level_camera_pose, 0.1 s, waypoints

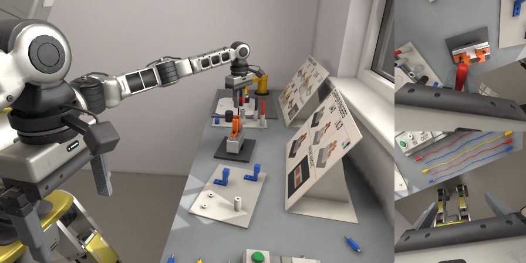R -169 249 279, 0 100 0, -30 0 -95, 110. L 150 386 1044, 0 100 0, -74 0 -67, 17. Base. Camera 577, -2 43 90, 100 4 0
R458562320500600500470500405110 L537596511500600500426500433017 B500500500

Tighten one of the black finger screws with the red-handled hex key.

L537597511500600500411500455000
